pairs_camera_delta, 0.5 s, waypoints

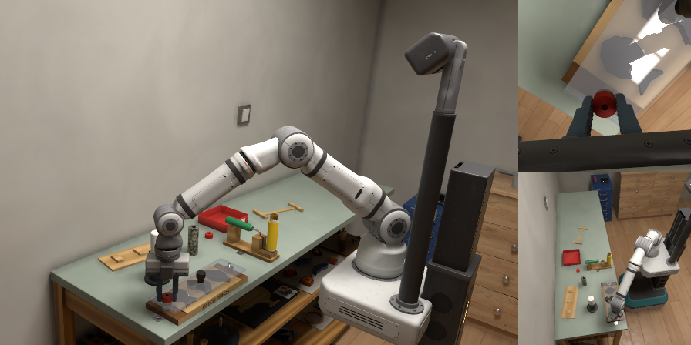R -248 334 1260, -8 95 30, 99 4 12, 28. Base. Camera 1564, 8 -95 -29

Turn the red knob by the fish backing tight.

position x=+0 y=+0 z=+1 rotation rx=-5.2 ry=+68.0 rz=+20.8 grip=-3 | base forward=+0 left=+0 turn_left=+0.0
